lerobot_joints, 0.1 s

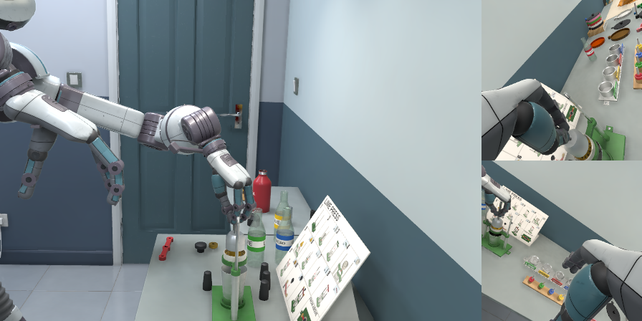R joints -1 65 59 129 79 -98 17, 432 -542 445, 0 0 -100, 100 0 0, 119, tips 21 -14 152, 30 130 154, 6 130 155. L joints 86 19 -70 98 47 -69 28, 726 -168 259, 11 -1 -99, -71 70 -8, 0, tips 23 -51 152, 30 -65 153, 5 -66 155. Torso joints 510. Base. Camera 658 -1318 702, 7 97 -25, 100 -6 4
{"right_j1.pos": -1.4, "right_j2.pos": 64.8, "right_j3.pos": 58.6, "right_j4.pos": 129.1, "right_j5.pos": 78.9, "right_j6.pos": -97.5, "right_j7.pos": 16.9, "right_grip.pos": 100, "right_thumb_x.pos": 21.3, "right_thumb_y.pos": -13.5, "right_thumb_z.pos": 151.9, "right_index_x.pos": 30.0, "right_index_y.pos": 129.6, "right_index_z.pos": 153.6, "right_middle_x.pos": 5.7, "right_middle_y.pos": 130.2, "right_middle_z.pos": 154.5, "left_j1.pos": 86.1, "left_j2.pos": 18.7, "left_j3.pos": -69.8, "left_j4.pos": 98.4, "left_j5.pos": 47.2, "left_j6.pos": -69.3, "left_j7.pos": 28.5, "left_grip.pos": 0, "left_thumb_x.pos": 22.8, "left_thumb_y.pos": -50.9, "left_thumb_z.pos": 151.9, "left_index_x.pos": 29.5, "left_index_y.pos": -64.9, "left_index_z.pos": 153.2, "left_middle_x.pos": 5.4, "left_middle_y.pos": -66.5, "left_middle_z.pos": 154.7, "t1.pos": 509.6, "forward.pos": 0.0, "left.pos": 0.0, "turn_left.pos": 0.0}

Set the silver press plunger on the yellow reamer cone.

{"right_j1.pos": -1.4, "right_j2.pos": 64.8, "right_j3.pos": 58.6, "right_j4.pos": 129.1, "right_j5.pos": 78.9, "right_j6.pos": -97.5, "right_j7.pos": 16.8, "right_grip.pos": 100, "right_thumb_x.pos": 21.2, "right_thumb_y.pos": -13.5, "right_thumb_z.pos": 151.9, "right_index_x.pos": 30.0, "right_index_y.pos": 129.5, "right_index_z.pos": 153.6, "right_middle_x.pos": 5.7, "right_middle_y.pos": 130.2, "right_middle_z.pos": 154.5, "left_j1.pos": 85.1, "left_j2.pos": 18.8, "left_j3.pos": -70.2, "left_j4.pos": 98.1, "left_j5.pos": 46.2, "left_j6.pos": -68.4, "left_j7.pos": 28.4, "left_grip.pos": 0, "left_thumb_x.pos": 22.6, "left_thumb_y.pos": -59.2, "left_thumb_z.pos": 148.8, "left_index_x.pos": 29.1, "left_index_y.pos": -60.5, "left_index_z.pos": 151.4, "left_middle_x.pos": 6.2, "left_middle_y.pos": -62.1, "left_middle_z.pos": 152.5, "t1.pos": 509.7, "forward.pos": 0.1, "left.pos": 0.1, "turn_left.pos": 0.0}
